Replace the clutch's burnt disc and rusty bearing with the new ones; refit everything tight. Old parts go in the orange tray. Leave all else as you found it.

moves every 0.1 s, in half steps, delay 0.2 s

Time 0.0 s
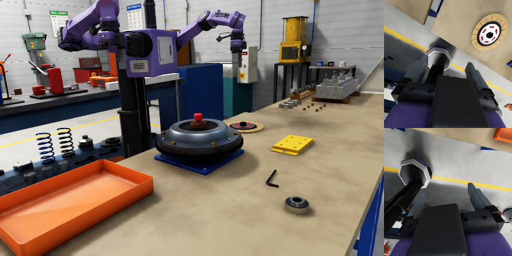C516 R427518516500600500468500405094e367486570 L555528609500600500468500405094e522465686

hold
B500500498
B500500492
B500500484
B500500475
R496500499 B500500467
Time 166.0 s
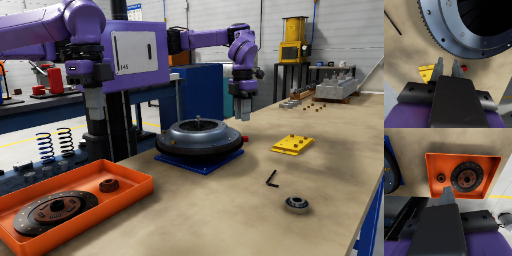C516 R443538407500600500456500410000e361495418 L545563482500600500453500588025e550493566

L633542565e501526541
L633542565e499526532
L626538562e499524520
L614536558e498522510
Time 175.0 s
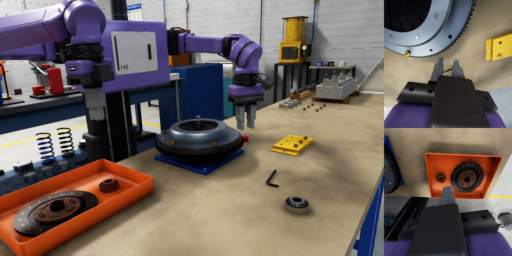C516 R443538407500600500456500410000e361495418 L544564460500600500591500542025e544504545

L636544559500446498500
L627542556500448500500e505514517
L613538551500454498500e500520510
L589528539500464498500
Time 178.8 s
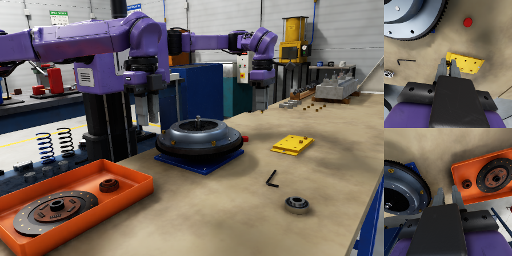C516 R473547424499600500430499429022e391498409 L554555486501600499562500579012e550498570

R624540569500540498500e633512530 L349504542502512502500e502494502
R619542567500538498500e621518539 L349502542502512502500e500496490
R609546561501536496500e608522544 L349504542502512502500e498496477
R583536546499528496500e582518540 L353520540502512502500e501502460
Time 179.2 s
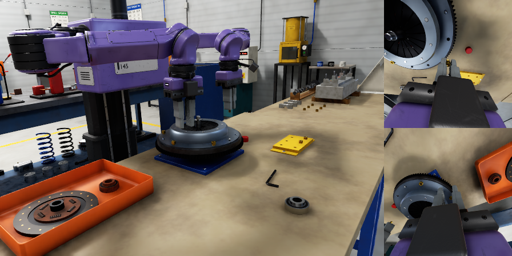C516 R495553436499600500414499448022e416499412 L527554493501600499567500574012e550495574

R556524532498518498500 L362536538502510502500e496512449
R528510515 L392536529500508502500e495516455
R511504506500504498500 L428522520500506502500e495512467
L464508510
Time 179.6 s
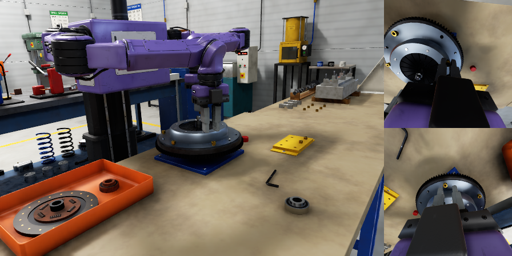C516 R512560446499600499406499465022e433503420 L499559501501600500573500569012e550496566

hold
hold
L500500500
hold
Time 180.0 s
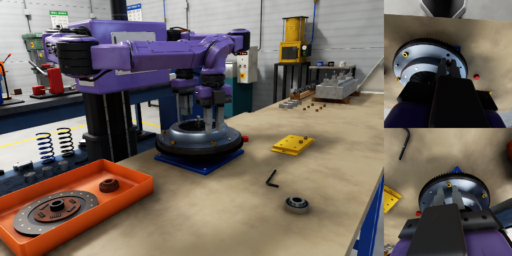C516 R513560446500600500406500466022e434503420 L492560503500600500574500567012e550496564

hold
L500508500
L500516500
L500528500
L498536500
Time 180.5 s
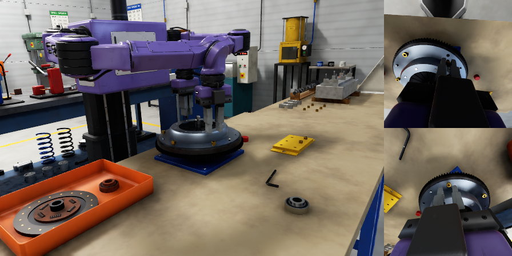C516 R513560446500600500406500466022e433503420 L492562503500600500574500567012e550497564

L498536502
L500528500
L500522500
L500516500500502500500e498514500
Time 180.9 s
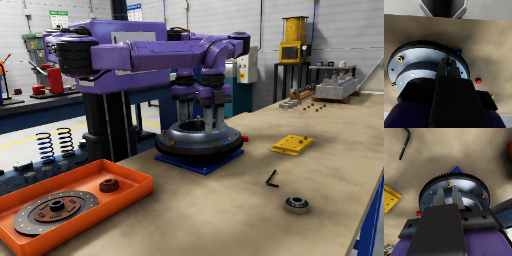C516 R513561446500600500406500466022e433503420 L492568503500600500574500567012e549500563

L500512500500510500500e498518502
L500506500500522500500
L500502500500546500500
L500502500500570500500
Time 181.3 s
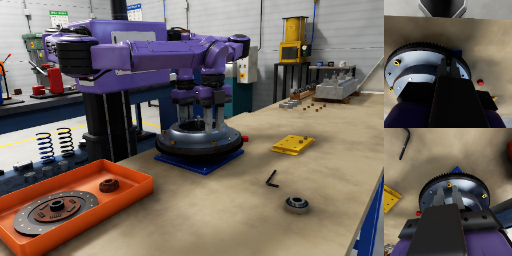C516 R513560446500600500406500466022e433503420 L492570503500600500576500564012e549502563

L500502500500586500500e499520506
L500502500498590500500
L500502500498574500500
L500502500500552500500
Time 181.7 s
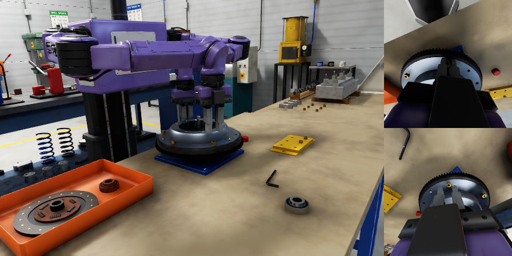C516 R513561446500600500406500466022e433503420 L492570503500600500598500520012e549505564

L500502500500528500500
hold
hold
hold
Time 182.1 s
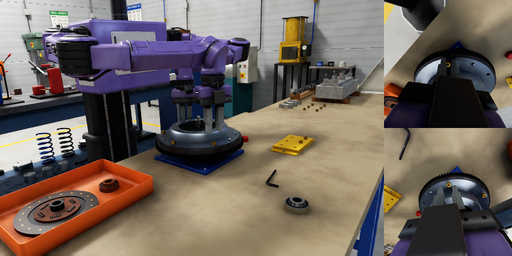C516 R513560446500600500406500466022e433503420 L492570503500600500600500497012e549506564

L500500500
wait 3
R498518498 L500500500500500500510
R496538497 L500500500500496500503
R496548497 L500502500500478500500
R500544500502500500493e497526504 L500502500500458500500
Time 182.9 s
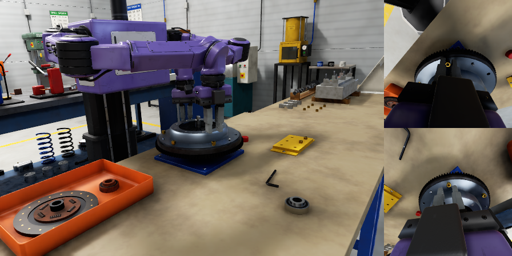C516 R513562446500600499406500466022e433504420 L492570503500600500600500497022e549506564

R500532500e499522504 L500502500500446500500
R500522498 L499502504500444500500
R499510484 L501500518500460500500
R501504470 L499500532e504498527
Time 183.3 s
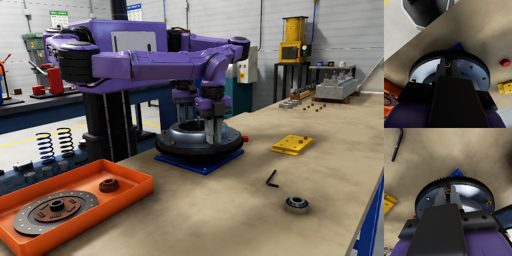C516 R513569446500600500406500466015e433507421 L492570503500600500598500517015e549505564

R510500475 L489500527e500504512
R517500495498500500500 L485500508e498506489
R507500530 L495500471e494504464
R491500553 L511500445
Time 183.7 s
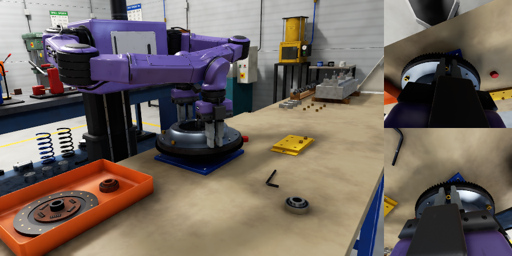C516 R514571442500600501406500466015e433508421 L491570507500600499594500535015e549504566

R479500551 L522500451
R478498523 L521498481
R491498478e483506491 L506498525
R509498449e490508496 L491498551
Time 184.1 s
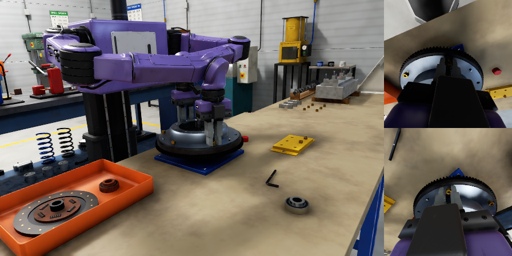C516 R512571448499600499406499466016e434507421 L492571501501600501594499535015e549504561

R522498451 L480500547
R524500480 L479500519
R508500524 L494500475e495506469
R491500553 L511500447
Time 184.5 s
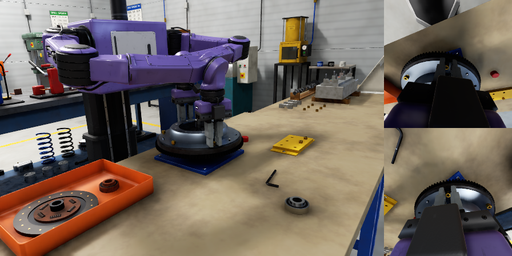C516 R513570443501600501406501466015e432508420 L491570506499600499594501535015e549504566

R479500551 L522500451
R478498523 L521498481
R491498478e483506491 L506498525
R509500449e490510496 L491498551
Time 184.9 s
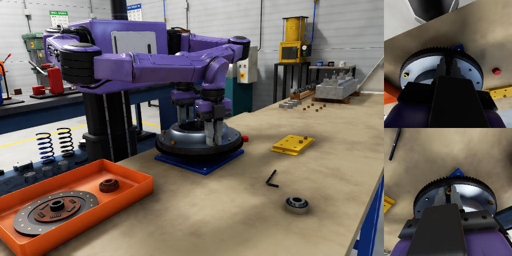C516 R512571449500600500406500466015e433507420 L493571500500600501594499534015e549504562

R522500453 L480500547
R524500480 L481500517
R508500524 L494500475
R489500551 L511500447e492506460
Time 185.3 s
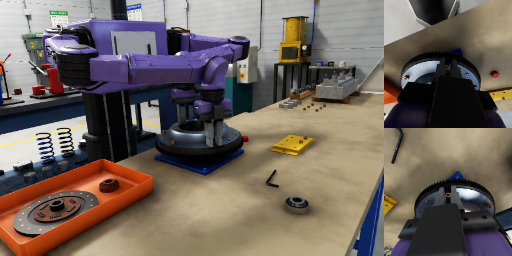C516 R514570443500600501406501466015e433508421 L491570507500600499594501534015e549504566

R480500549 L520500453
R478498523 L519500483
R493498479e483504491 L506498525
R511500449e492506497 L489498551
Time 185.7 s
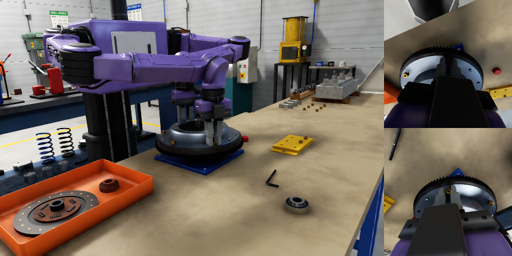C516 R512571448500600499406499466016e434507421 L492571501501600501594499534015e549504561

R522500451e507506505 L480500547
R522502479 L480500525
R506500527 L495500481
R487500553 L511500449
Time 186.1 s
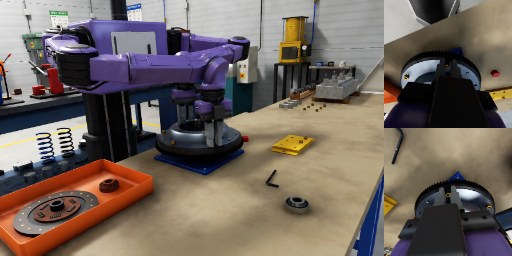C516 R514570442500600501406500466015e433508421 L491570506500600499594501535015e549505566

R479500551 L523500447
R480500521e483502491 L520500475
R495500479e485506493 L507500517e502508527
R510500453e490506496 L490500547
